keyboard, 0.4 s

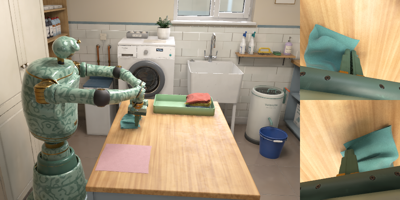R -72 758 1553, -5 100 4, -100 -5 8, 0. L -63 763 1670, 0 100 -6, 95 -2 -33, 2. Base. Camera 778, 0 36 93, 100 -1 0

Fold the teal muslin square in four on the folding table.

R> a9 r4 w1 l2 z40 L> z3
